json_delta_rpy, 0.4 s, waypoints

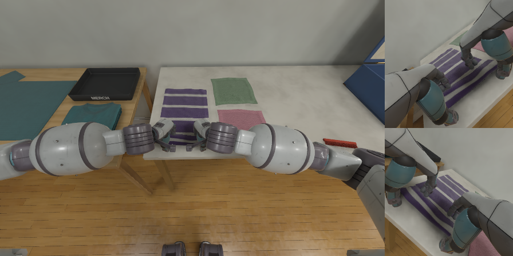R 535 -36 46, 4 4 -100, 98 19 5, 68, tips 22 14 153, 30 103 155, 6 103 155. L 534 109 48, 5 -4 -100, -98 18 -6, 69, tips 21 -14 153, 30 -102 155, 6 -104 155. Base. Head 0 54. Camera 192 0 624, 58 0 -81, 0 -100 0

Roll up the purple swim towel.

{"right": {"position": {"x": -2.3, "y": -5.3, "z": 0.8}, "rotation": {"roll": 0.1, "pitch": -0.7, "yaw": -2.2}, "grip": 0.49, "thumb": {"thumb_x": 0.1, "thumb_y": 5.5, "thumb_z": 0.0}, "index": {"index_x": 0.0, "index_y": -5.2, "index_z": 0.0}, "middle": {"middle_x": 0.0, "middle_y": -3.5, "middle_z": 0.0}}, "left": {"position": {"x": 2.6, "y": 5.3, "z": 0.4}, "rotation": {"roll": 0.0, "pitch": -0.5, "yaw": 2.1}, "grip": 0.51, "thumb": {"thumb_x": 0.2, "thumb_y": -4.3, "thumb_z": 0.0}, "index": {"index_x": 0.0, "index_y": 3.9, "index_z": 0.0}, "middle": {"middle_x": 0.1, "middle_y": 2.3, "middle_z": 0.0}}, "head": {"pan": 0.0, "tilt": 0.1}}
